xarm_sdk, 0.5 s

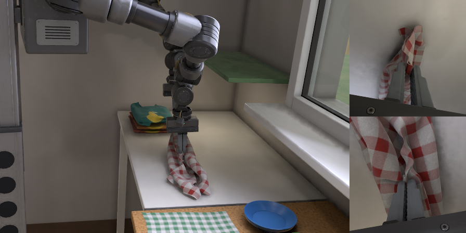R 481 -148 799, 7 -5 -100, -96 25 -8, 2. L 521 11 879, 3 -20 -98, 96 -26 8, 10. Base. Camera -91 -1375 1386, 38 87 -32, 93 -37 8
right.set_servo_cartesian([480.5, -148.4, 798.9, -175.3, -1.9, -104.9])
right.set_gripper_position(17)
left.set_servo_cartesian([520.9, 10.7, 879.0, 175.5, 10.6, 74.2])
left.set_gripper_position(75)
base.move(0.0, 0.0, 0.0)

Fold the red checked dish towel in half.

right.set_servo_cartesian([488.2, -120.7, 777.7, -176.5, 0.0, -104.9])
right.set_gripper_position(4)
left.set_servo_cartesian([532.3, 53.0, 821.8, 176.9, 4.8, 74.8])
left.set_gripper_position(39)
